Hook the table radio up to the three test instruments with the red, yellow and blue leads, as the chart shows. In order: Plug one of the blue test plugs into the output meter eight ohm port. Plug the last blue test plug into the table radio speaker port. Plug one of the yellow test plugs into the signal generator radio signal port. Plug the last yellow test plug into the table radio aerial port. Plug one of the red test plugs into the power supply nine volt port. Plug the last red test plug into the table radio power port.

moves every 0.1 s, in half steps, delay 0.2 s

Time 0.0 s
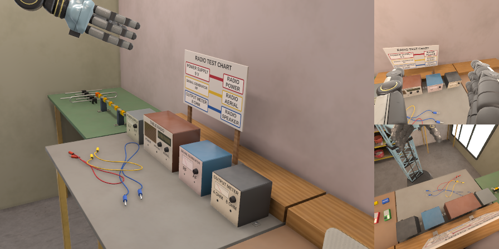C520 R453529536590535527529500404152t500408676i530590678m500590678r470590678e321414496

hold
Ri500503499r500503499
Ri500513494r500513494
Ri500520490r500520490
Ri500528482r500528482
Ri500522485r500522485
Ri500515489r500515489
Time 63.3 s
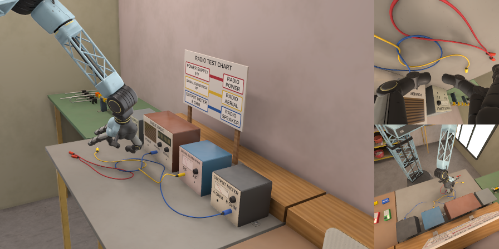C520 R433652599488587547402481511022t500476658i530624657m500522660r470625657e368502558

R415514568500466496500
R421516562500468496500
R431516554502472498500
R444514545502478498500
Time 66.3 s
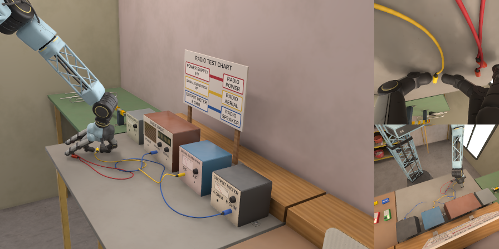C520 R404669623474588540405485471015t500480657i530624657m500519660r470625657e354519563

Rm500495500
Rt500503500m500495500
Rt500503500m500495500
Rt500504500m500495500
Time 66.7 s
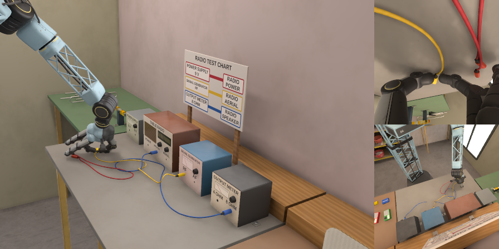C520 R404669622474588540405485471007t500483657i530624657m500513660r470625657e354519563

Rt500501499i500500501m500496498
R500498500t500507496i500498502m500487492r500496503
R500496500t500512493i500493506m500478486r500493506
R500486500t500511494i500493506m500481488r500493506
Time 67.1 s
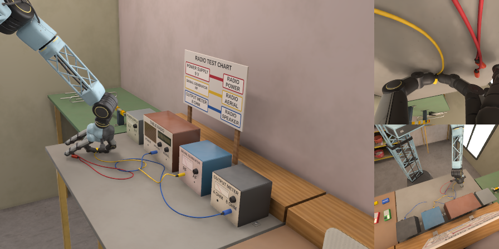C520 R404669622474588540405485471004t500484658i530625656m500512661r470625657e354519563

R500476500t500508496i500492506m500487493r500492506
R500474500i500492506m500488493r500492506
R500480500i500492506r500492506
Ri500492505r500492505
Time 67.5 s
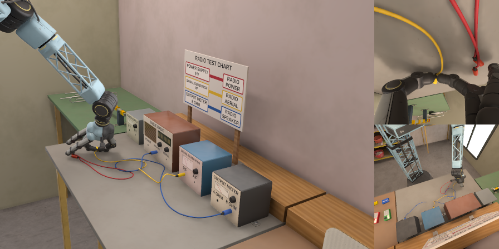C520 R404665622474588540405485471004t500484659i530617663m500511661r470616664e353516563

Ri500492505r500492505
Ri500492505r500492505
Ri500492505r500492505
Ri500492505r500493504
